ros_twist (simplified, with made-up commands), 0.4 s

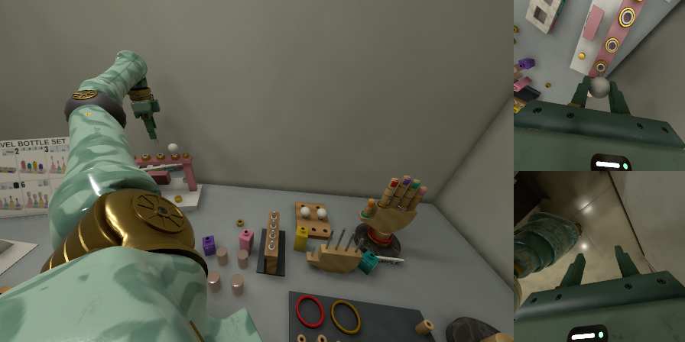R 332 -377 143, -1 0 -100, 51 -86 -1, 54. L 140 812 302, 1 -3 -100, 23 97 -2, 34. Base. Head 58 34. Camera 124 75 564, 44 70 -56, 85 -53 0

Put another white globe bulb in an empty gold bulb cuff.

right_twist: {linear: {x: 0.000, y: 0.000, z: 0.000}, angular: {x: 0.00, y: 0.00, z: 0.00}}
right_gripper: {position: 0.054}
left_twist: {linear: {x: -0.008, y: 0.007, z: -0.087}, angular: {x: -0.01, y: 0.00, z: 0.24}}
left_gripper: {position: 0.000}
cmd_vel: {linear: {x: 0.000, y: 0.000}, angular: {z: 0.000}}
head: {pan: 0.00, tilt: 0.00}
